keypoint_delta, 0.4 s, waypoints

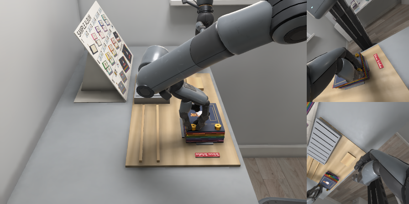R 188 433 1131, -1 26 -97, 1 97 26, 15, tips 17 31 124, 25 63 125, 6 62 125, -13 40 66. L 107 512 702, 0 100 0, -98 0 -20, 8, tips 19 -34 124, 25 -59 125, 6 -57 124, -14 -43 56. Base. Camera 582, -1 53 85, 100 1 0

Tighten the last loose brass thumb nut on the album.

R501500500499495499499504501t500500500i500500500m500500500r500500500 L501499501506500508490500489t499479492i499512496m500506498r500500500 B500500500
